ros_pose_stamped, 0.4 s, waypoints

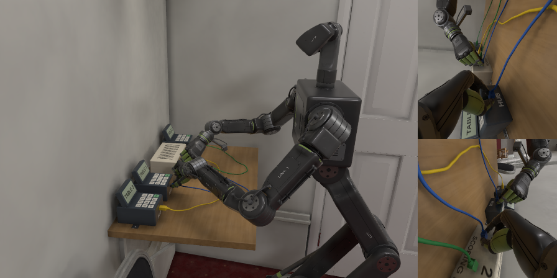R 553 -187 52, 70 1 -71, -2 100 0, 2, tips 17 36 124, 16 63 125, 6 43 71, -10 41 64, -22 39 57. L 559 -14 55, 67 -15 -72, 10 99 -12, 1, tips 17 -36 123, 16 -60 126, 6 -45 63, -10 -43 56, -22 -42 51. Base. Camera 297 1283 757, 9 -93 -36, -99 -10 1
right_pose: {position: {x: 0.5535, y: -0.1869, z: 0.0522}, orientation: {x: -0.007, y: 0.925, z: 0.003, w: 0.380}}
right_gripper: {position: 0.0025}
right_thumb: {thumb_x: 0.0170, thumb_y: 0.0356, thumb_z: 0.1239}
right_index: {index_x: 0.0155, index_y: 0.0627, index_z: 0.1248}
right_middle: {middle_x: 0.0063, middle_y: 0.0434, middle_z: 0.0714}
right_ring: {ring_x: -0.0097, ring_y: 0.0406, ring_z: 0.0635}
right_little: {little_x: -0.0217, little_y: 0.0395, little_z: 0.0573}
left_pose: {position: {x: 0.5585, y: -0.0143, z: 0.0549}, orientation: {x: 0.024, y: 0.928, z: -0.072, w: 0.364}}
left_gripper: {position: 0.0012}
left_thumb: {thumb_x: 0.0167, thumb_y: -0.0362, thumb_z: 0.1229}
left_index: {index_x: 0.0158, index_y: -0.0600, index_z: 0.1259}
left_middle: {middle_x: 0.0064, middle_y: -0.0448, middle_z: 0.0628}
left_ring: {ring_x: -0.0098, ring_y: -0.0433, ring_z: 0.0559}
left_little: {little_x: -0.0218, little_y: -0.0419, little_z: 0.0506}
base: {forward: 0.0000, left: 0.0000, turn_left: 0.000}

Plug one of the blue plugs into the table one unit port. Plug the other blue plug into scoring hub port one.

right_pose: {position: {x: 0.5537, y: -0.1870, z: 0.0520}, orientation: {x: -0.007, y: 0.925, z: 0.003, w: 0.380}}
right_gripper: {position: 0.0173}
right_thumb: {thumb_x: 0.0155, thumb_y: 0.0233, thumb_z: 0.1248}
right_index: {index_x: 0.0153, index_y: 0.0702, index_z: 0.1259}
right_middle: {middle_x: 0.0063, middle_y: 0.0434, middle_z: 0.0734}
right_ring: {ring_x: -0.0097, ring_y: 0.0406, ring_z: 0.0655}
right_little: {little_x: -0.0211, little_y: 0.0394, little_z: 0.0595}
left_pose: {position: {x: 0.5484, y: -0.0134, z: 0.0508}, orientation: {x: 0.048, y: 0.926, z: -0.050, w: 0.372}}
left_gripper: {position: 0.0084}
left_thumb: {thumb_x: 0.0168, thumb_y: -0.0306, thumb_z: 0.1225}
left_index: {index_x: 0.0145, index_y: -0.0658, index_z: 0.1254}
left_middle: {middle_x: 0.0064, middle_y: -0.0448, middle_z: 0.0627}
left_ring: {ring_x: -0.0099, ring_y: -0.0435, ring_z: 0.0558}
left_little: {little_x: -0.0215, little_y: -0.0415, little_z: 0.0509}
